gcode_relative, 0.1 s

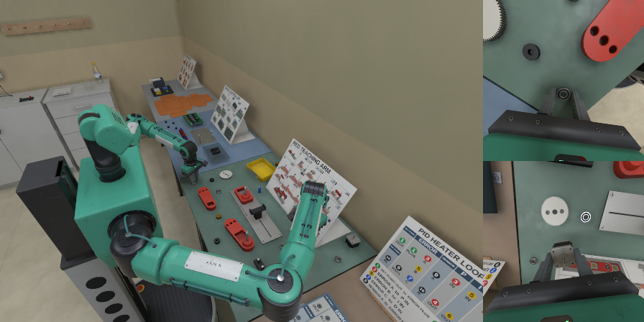R 650 -284 907, 0 -1 -100, -29 96 -1, 42. L 365 341 815, 0 0 -100, -87 -49 0, 31. Base. Camera 183 -775 1713, 32 75 -58, 91 -42 -4

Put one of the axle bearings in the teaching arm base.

T1 G91 G1 X-4.7 Y19.8 Z12.5 A0.0 B0.0 C3.0 S31.7
T2 G91 G1 X0.0 Y0.0 Z0.0 A0.0 B0.0 C0.0 S0.0
